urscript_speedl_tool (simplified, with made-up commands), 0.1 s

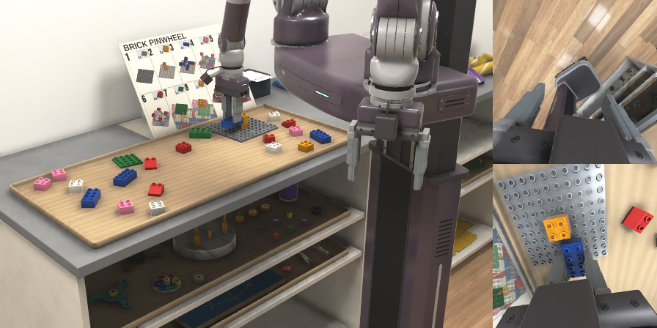R -48 678 1890, -1 100 1, 72 1 -70, 30. L 220 462 998, 0 100 -1, -94 0 35, 94. Base. Camera 742, 0 40 92, 100 1 0

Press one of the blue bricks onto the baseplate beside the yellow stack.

right: speedl(in_tool([-0.003, -0.001, 0.004, 0.00, 0.00, 0.00]), a=5)
right: rq_move(254)
left: speedl(in_tool([0.000, 0.000, 0.000, 0.00, 0.00, 0.00]), a=5)
left: rq_move(0)
set_base([0.000, 0.000, 0.00])
